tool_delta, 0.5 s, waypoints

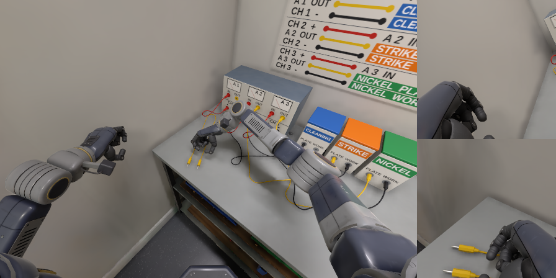R -27 545 448, -21 88 -44, -91 0 42, 10, tips 17 29 106, 18 65 108, 6 43 74, -10 40 66, -21 39 59. L -270 402 356, 14 87 48, 0 48 -88, 10, tips 17 -29 106, 18 -65 108, 7 -44 74, -10 -40 66, -21 -39 60. Base. Head 0 46. Camera 582, 0 72 70, 100 0 0

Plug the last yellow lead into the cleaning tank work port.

R510498536501500499496t501504499i500496500m500500500r500500500l500500499 L500500500500500500499t500500500i500500500m500500500r500500499l499500500 B500500500 E500500
